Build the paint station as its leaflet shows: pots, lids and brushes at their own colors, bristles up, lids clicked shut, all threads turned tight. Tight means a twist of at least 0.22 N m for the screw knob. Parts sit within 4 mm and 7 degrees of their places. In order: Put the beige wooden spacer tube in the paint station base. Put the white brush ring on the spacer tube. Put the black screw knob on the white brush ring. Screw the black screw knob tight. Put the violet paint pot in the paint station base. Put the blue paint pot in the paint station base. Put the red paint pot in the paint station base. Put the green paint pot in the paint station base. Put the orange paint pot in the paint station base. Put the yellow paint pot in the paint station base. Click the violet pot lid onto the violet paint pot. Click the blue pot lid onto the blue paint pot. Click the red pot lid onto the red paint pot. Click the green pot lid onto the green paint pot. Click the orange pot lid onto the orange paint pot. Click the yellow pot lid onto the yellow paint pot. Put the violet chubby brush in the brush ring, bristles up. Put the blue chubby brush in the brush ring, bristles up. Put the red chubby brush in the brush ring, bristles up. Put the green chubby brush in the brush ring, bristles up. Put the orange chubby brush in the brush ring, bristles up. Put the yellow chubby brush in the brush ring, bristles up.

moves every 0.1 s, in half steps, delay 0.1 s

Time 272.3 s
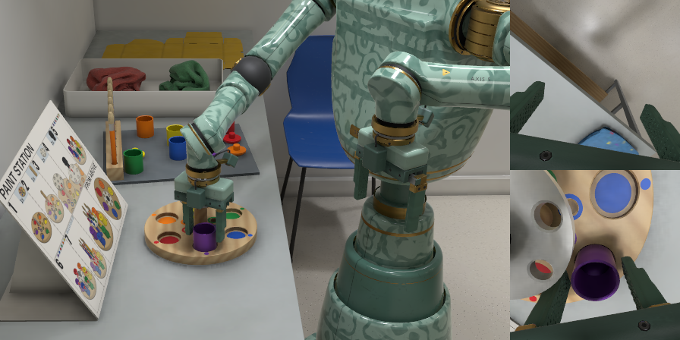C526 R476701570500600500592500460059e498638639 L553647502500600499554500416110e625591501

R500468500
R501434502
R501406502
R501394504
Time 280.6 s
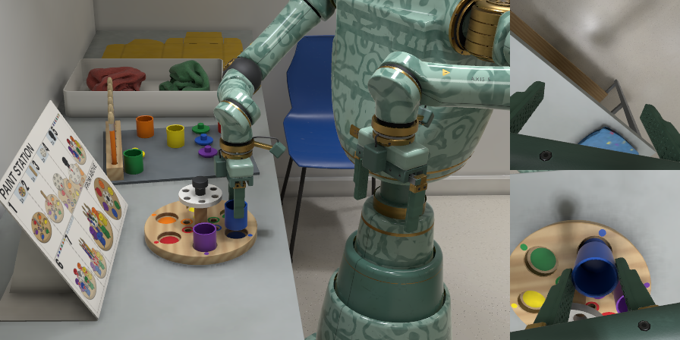C526 R492693583500600500521500402046e493644655 L553647502500600499554500416110e625591501

R501526502
R501520502
R500518500
R500516500
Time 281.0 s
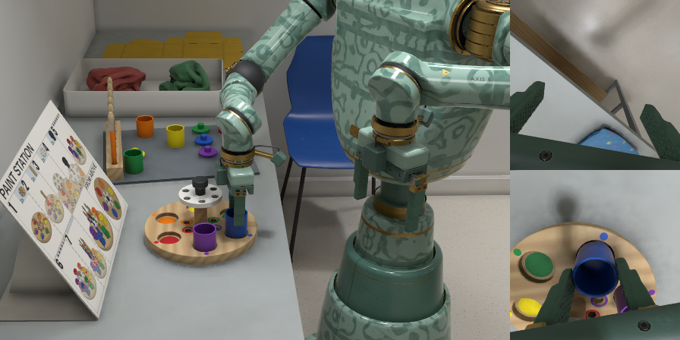C526 R492698583498600500521500402046e495646655 L553647502500600499554500416110e625591501

R501510502
hold
hold
hold
R500502500500500500513
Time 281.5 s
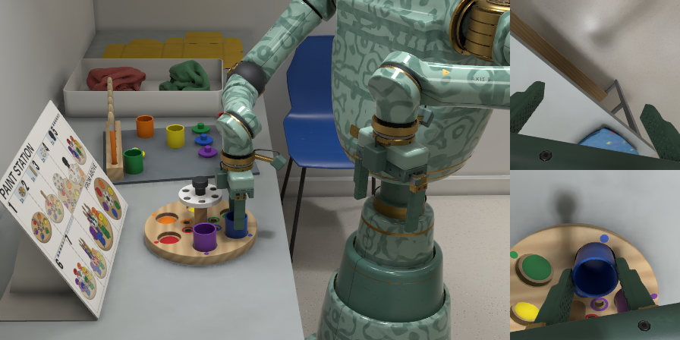C526 R492700583498600500521500402046e496646655 L553647502500600499554500416110e625591501

hold
hold
hold
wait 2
R501468502
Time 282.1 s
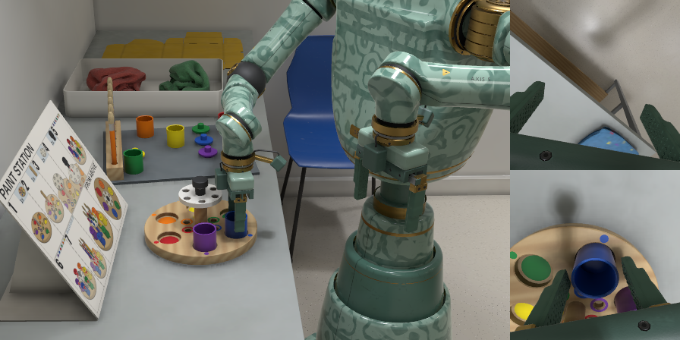C526 R492701583498600500521500402059e496646655 L553647502500600499554500416110e625591501

R500438503
R494416518
R486414537
R475432565
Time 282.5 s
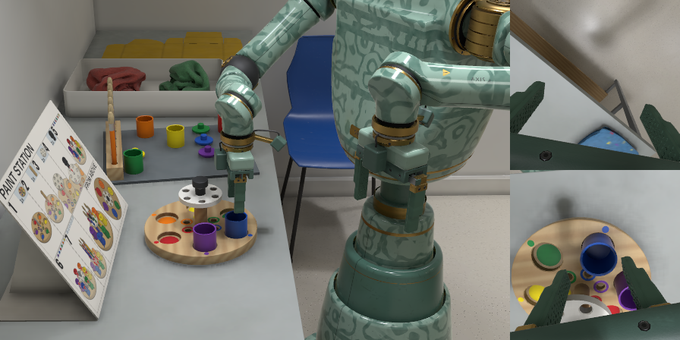C526 R491688585498600499521500402059e492643656 L553647502500600500554500416110e625591501

R466458590502502499503e462482581
R460480605e474492597
R460494608e483494605
R461500609e492492606
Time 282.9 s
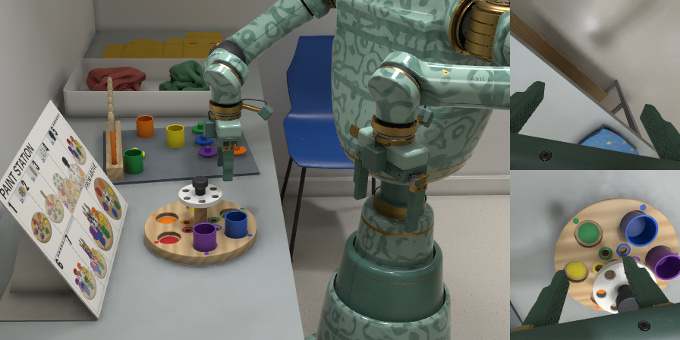C526 R484680604498600499520500402062e484639672 L553647502500600500554500416110e625591501

R464502610e500490607
R468502612502502499500e507488609
R471502612500502500503e514482609
R475504614e520476609
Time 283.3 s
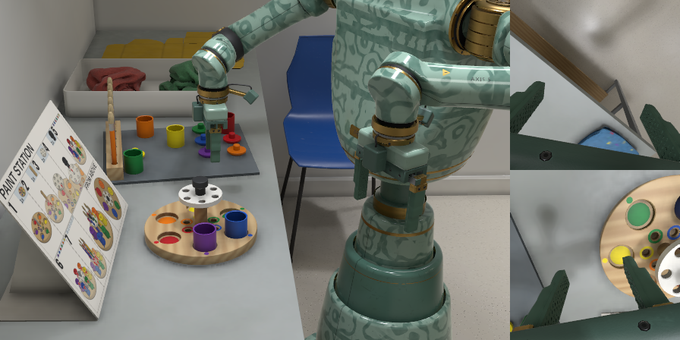C526 R477680626499600499519499402062e484637694 L553647502500600500554500416110e625591501

R479502613503502500500e526468607
R485502614e530460603
R487502612e535448602
R492504613e538436600
